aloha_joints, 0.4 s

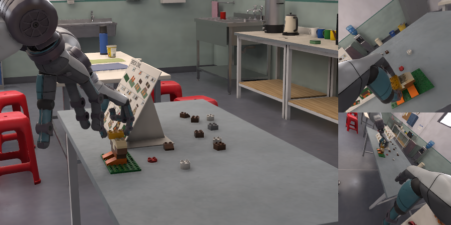R joints -16 58 61 123 -78 90 142, 386 -539 295, 1 0 -100, 66 75 0, 119, tips 21 -14 152, 30 130 154, 6 130 155. L joints 96 54 -99 129 32 -74 87, 596 144 105, 0 0 -100, -100 -1 0, 33, tips 22 -21 153, 22 -94 154, 9 -55 81. Torso joints 496. Base. Camera 295 -1567 554, 26 94 -22, 96 -27 -2
[1.682, 0.946, -1.732, 2.249, 0.558, -1.289, 1.516, 0.28, 0.022, -0.021, 0.153, 0.022, -0.094, 0.154, 0.009, -0.055, 0.081, -0.286, 1.013, 1.068, 2.139, -1.362, 1.568, 2.481, 1.00, 0.021, -0.014, 0.152, 0.030, 0.130, 0.154, 0.006, 0.130, 0.155, 0.496, 0.000, 0.000, 0.000]

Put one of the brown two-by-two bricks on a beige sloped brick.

[1.700, 0.948, -1.715, 2.248, 0.591, -1.295, 1.497, 0.26, 0.021, -0.024, 0.153, 0.021, -0.093, 0.154, 0.009, -0.054, 0.093, -0.286, 1.013, 1.066, 2.139, -1.363, 1.567, 2.480, 1.00, 0.021, -0.014, 0.152, 0.030, 0.130, 0.154, 0.006, 0.130, 0.155, 0.496, 0.000, 0.000, 0.000]
